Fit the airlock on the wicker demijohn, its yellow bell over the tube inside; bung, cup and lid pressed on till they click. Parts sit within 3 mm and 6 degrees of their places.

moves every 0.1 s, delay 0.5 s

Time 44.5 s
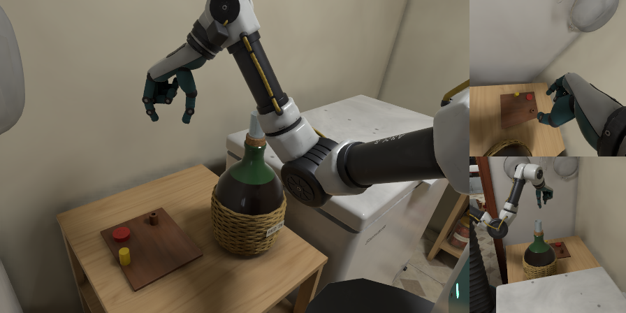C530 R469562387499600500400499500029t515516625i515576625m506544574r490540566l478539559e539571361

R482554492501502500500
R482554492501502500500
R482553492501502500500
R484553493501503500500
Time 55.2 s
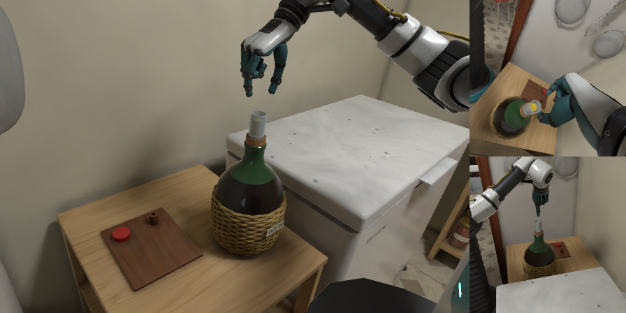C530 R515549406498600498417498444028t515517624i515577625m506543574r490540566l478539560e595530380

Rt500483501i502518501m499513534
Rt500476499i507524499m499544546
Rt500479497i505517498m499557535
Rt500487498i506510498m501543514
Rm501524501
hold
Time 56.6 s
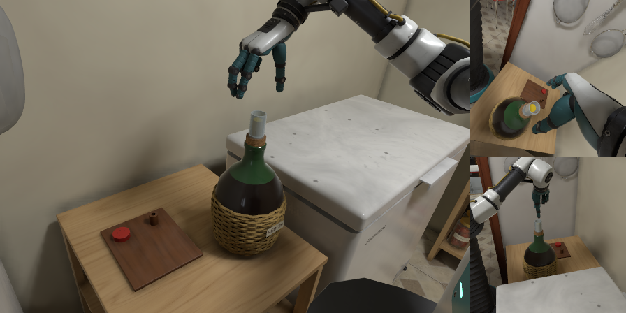C530 R513549405498600498416497446089t515495624i524598626m506599625r490540566l478539560e594531380

R450525494500517500500t500502500i500500499m500499500r500500501
R455532495501517500500t500507500i500499500m500497500r500500499l500500499
R459536496501517499500t500502500i500499500m500498500r500500499l500499500
R463540496501516499500t500498500m500499500r500501500l500500501
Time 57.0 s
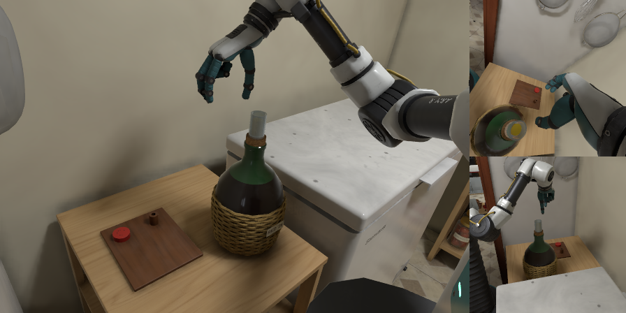C530 R498553404499600499409498459069t515506625i524590626m506590625r490540566l479539559e574548380

R465544496501516500500r500500501l500500501
R468547496501517500500
R470547497501517499500
R472548497502517499500
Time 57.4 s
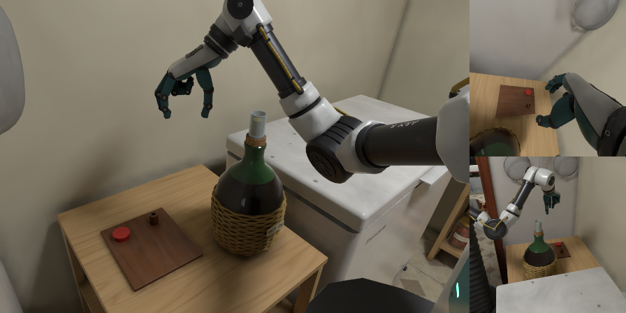C530 R475565401498600499401498485060t515511624i524587625m506586625r490540566l479539559e551564371

R473549497502517500500
R473550497501517500500
R474551497501517500500
R473551497501517499500
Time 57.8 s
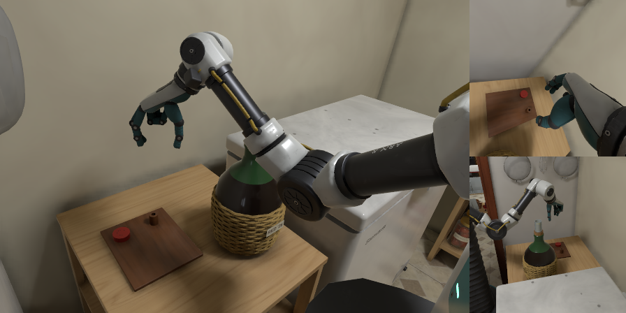C530 R461583400499600498400499509063t515508624i524586625m506586625r490540566l479539560e537575357

R474551497501516499500
R476548497502516500500
R480546498502515500500
R486541498501510500500
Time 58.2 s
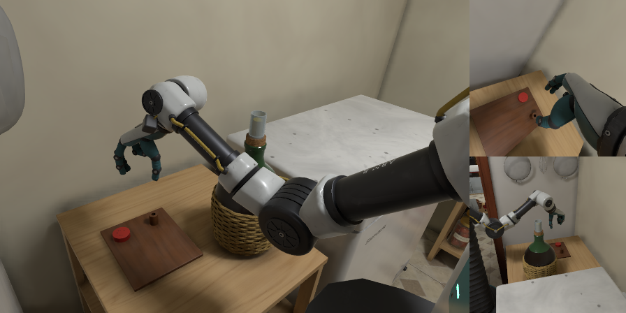C530 R449603398499600499405500532063t515508624i524586625m506586625r490540566l479539560e528580343

R492535499501505500500
R498528500
R500520500
R501511500
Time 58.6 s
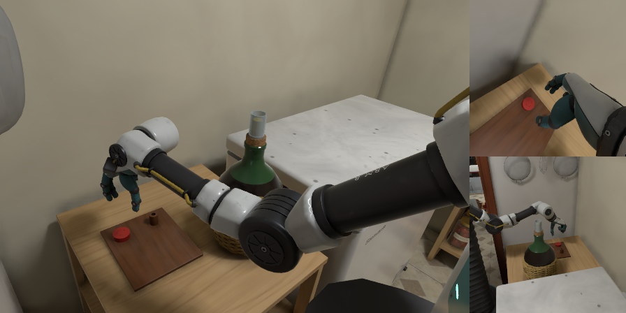C530 R438624397500600499415500553063t515508624i524586625m506586625r490540566l479539560e520580334

hold
R501499499
hold
hold
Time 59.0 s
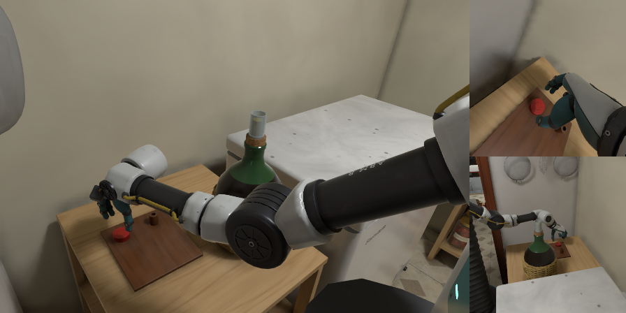C530 R435637397500600500419500559063t515508624i524586625m506586625r490540566l479539560e515577333

hold
hold
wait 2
R501498499
hold
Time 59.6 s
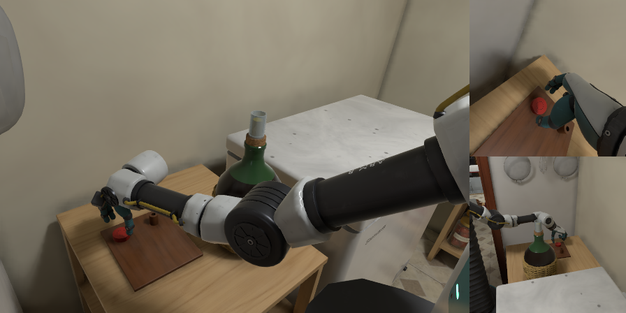C530 R435640397500600500419500559063t515508624i524586625m506586625r490540566l479539560e515576333

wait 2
R501502499t500505500i500495500m500495500
R501507498
R502510498t500505500i500495500m500495500
R501511498t500504500i500495500m500495500
R501510498t500504500i500495500m500495500
R501506498t500504500i500495500m500495500
R500502499t500504500i500495500m500495500
Rt500504500i500495500m500495500
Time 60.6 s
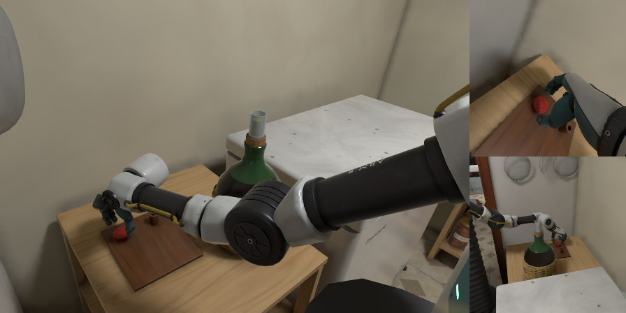C530 R435642397500600500419500559055t515512624i524582625m506581625r490540566l479539560e515576333

Rt500504500i500495500m500495500
Rt500499500i500495500m500498500
Rt500505499i500498499r500500499l500500499
R501497498t501514498i499496499m500495498r500500497l500500497
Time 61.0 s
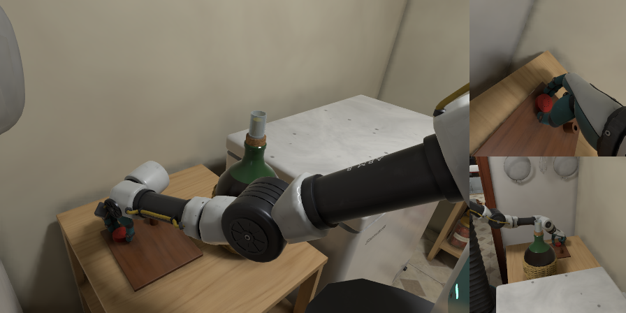C530 R435646397500600500419500559044t515517624i523575625m506575625r490540566l479539560e514575334

R501490498t502520496i499494498m500493497l501500497
R501480499t501514497i499494499m500494498r500500497l501501497
R503468499500498500500t501514497i499493499m500492498r500500497l501501497
R508460499500495500500i499492499r500500497
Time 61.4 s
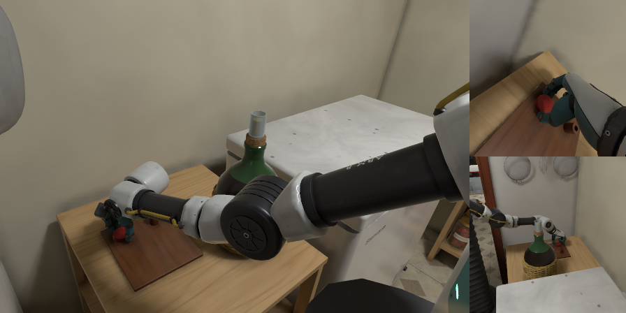C530 R435646397500600500419500559040t515517625i524571626m506571626r490540566l479539560e513574334

R516453501500490500500t501515497r500500497l500500498
R523451501500487500500t501518496i499491498m500491497r500501497l500500498
R526450501500484500500t501520496i499490498m499490497l500501498
R527450501500484500500r500501498l500501498
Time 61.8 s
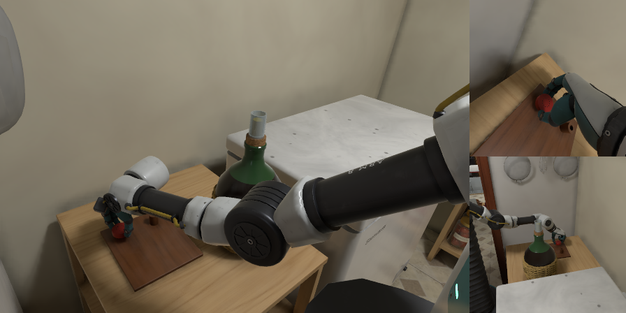C530 R435642397500600500419500559037t515520624i524572625m506571625r490540563l479540556e515576333

R526450502499484499500r500501498l500501498
R526450501499484499500m500490497
R526449501499483500500
R527449501500483500500r499501499
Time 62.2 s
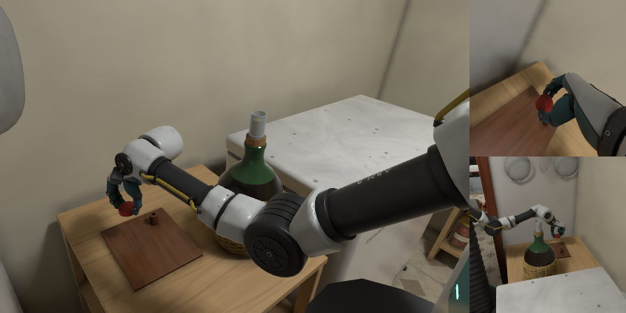C530 R442623397499600501411499547036t515520624i524571625m506571625r490540559l479540553e522582334

R527450502500484500500
R528451502499484499500
R530451502499484499500
R532453502499484500500
